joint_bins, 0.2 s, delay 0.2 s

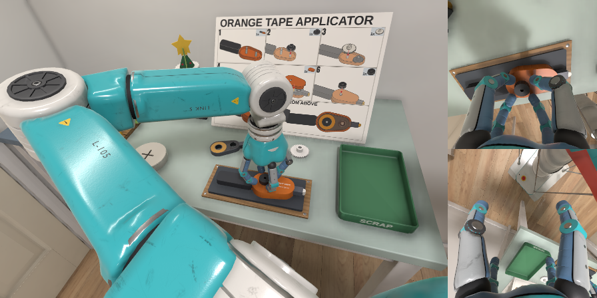R joints 108 21 -69 107 106 -90 19, 286 43 152, 0 0 -100, 0 100 0, 126, tips 0 -73 123, 72 0 123, 0 72 123, -72 0 123. L joints 24 100 -23 130 -84 81 1, 320 416 50, 0 0 -100, 74 -67 0, 35, tips 0 24 123, 24 0 123, 0 -24 123, -24 0 123. Torso joints 353. Camera 17 249 465, 55 49 -68, 57 -81 -12

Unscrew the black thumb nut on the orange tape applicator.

128 128 128 128 128 128 128 255 128 128 128 128 128 128 128 128 128 128 128 128 126 128 130 128 128 129 45 70 128 128 128 128 128 128 128 128 128 128 128 128 128
